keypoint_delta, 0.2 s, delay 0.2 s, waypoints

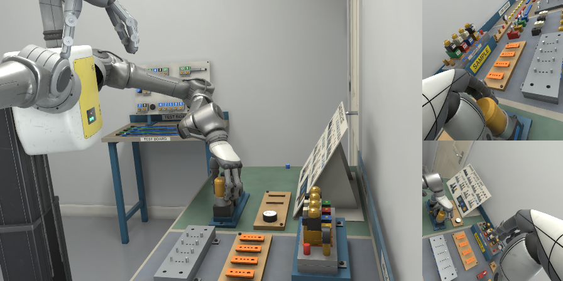R -216 13 856, 0 100 0, 93 0 36, 104, tips 9 -10 133, 25 112 135, 7 113 135, -11 113 131. L -4 448 1189, -12 99 -8, -55 0 84, 53, tips 13 -15 134, 26 -84 135, 6 -85 136, -11 -44 66. Base. Camera 535, -2 24 97, 100 8 0

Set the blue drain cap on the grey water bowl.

R500500500t500500500i500500500r500500500 L500450500503500497497500503t500499500i500500500m500500500r500500505 B500500500
